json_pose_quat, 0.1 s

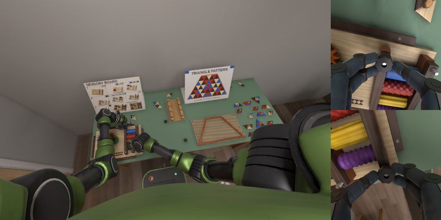R 329 153 84, 0 0 -100, -20 -98 0, 21, tips 0 -20 145, 12 16 146, -12 20 146. L 519 239 82, 0 1 -100, 12 -99 -1, 20, tips 0 18 143, 12 -20 146, -12 -17 145. Base. Camera 98 -9 1025, 48 -8 -87, -16 -99 0
{"right": {"position": [0.329, 0.153, 0.084], "rotation": [0.001, 0.995, -0.100, -0.002], "gripper": 0.021, "thumb": [0.000, -0.020, 0.145], "index": [0.012, 0.016, 0.146], "middle": [-0.012, 0.020, 0.146]}, "left": {"position": [0.519, 0.239, 0.082], "rotation": [0.005, -0.998, -0.062, -0.002], "gripper": 0.020, "thumb": [0.000, 0.018, 0.143], "index": [0.012, -0.020, 0.146], "middle": [-0.012, -0.017, 0.145]}, "base": [0.000, 0.000, 0.000]}

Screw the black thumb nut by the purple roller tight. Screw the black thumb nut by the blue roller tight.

{"right": {"position": [0.328, 0.154, 0.097], "rotation": [-0.002, 0.989, 0.145, 0.001], "gripper": 0.023, "thumb": [0.000, -0.020, 0.144], "index": [0.012, 0.017, 0.145], "middle": [-0.012, 0.021, 0.146]}, "left": {"position": [0.519, 0.239, 0.081], "rotation": [0.004, -0.977, 0.213, -0.001], "gripper": 0.004, "thumb": [0.000, 0.000, 0.136], "index": [0.012, -0.002, 0.140], "middle": [-0.012, -0.003, 0.140]}}
